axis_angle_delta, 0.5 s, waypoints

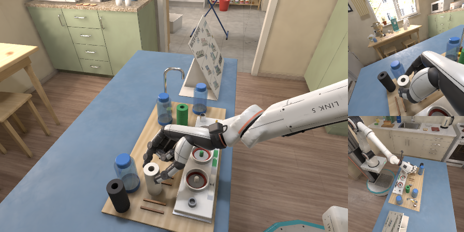R 701 -8 110, 47 60 -65, 79 -62 0, 20, tips 21 37 176, 21 95 178, 9 61 100, -14 57 90, -30 56 80. Base. Camera 543 294 606, 22 -72 -66, -96 -28 -2

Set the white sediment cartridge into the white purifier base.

position: -1.5 -0.6 3.7; rotation: 0.01 -0.11 0.99 4.3; gripper: 0.5; thumb: 0.1 1.5 -0.3; index: 0.2 -1.4 -0.4; middle: 0.0 0.0 -0.8; ring: 0.0 0.1 -0.8; little: 0.0 0.2 -0.5
base: 0.0 0.0 0.0
